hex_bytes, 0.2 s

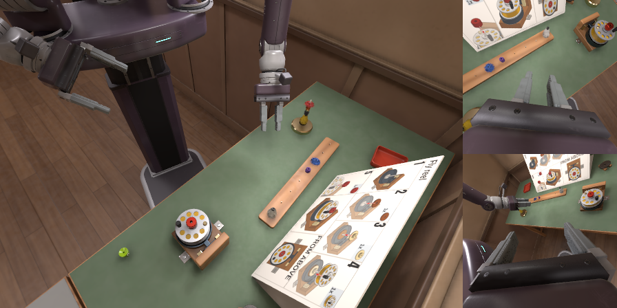R -263 343 435, 85 53 -2, -30 44 -85, 94. L 120 523 486, 2 77 -64, -100 -2 -6, 32. Base. Camera 676, 0 81 59, 100 -1 0

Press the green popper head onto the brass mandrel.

80080080080080080000089CA0390479A80A87FA92800800800
